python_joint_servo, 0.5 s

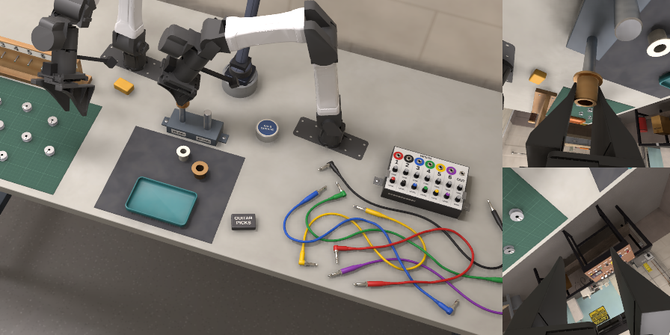R joints -2 -13 109 43 77 18, 394 -260 185, 64 20 -74, 14 92 37, 58. L joints 69 11 95 46 90 0, 204 -73 118, 17 -45 -88, 93 36 0, 24. Camera 1238 493 1562, -53 -18 -83, -41 91 6
right.servo_j([-0.033, -0.226, 1.910, 0.753, 1.347, 0.322])
right.gripper.move(0.058)
left.servo_j([1.200, 0.193, 1.651, 0.802, 1.565, -0.006])
left.gripper.move(0.024)

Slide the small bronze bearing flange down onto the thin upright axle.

left.servo_j([1.200, 0.192, 1.685, 0.760, 1.565, -0.006])
left.gripper.move(0.014)
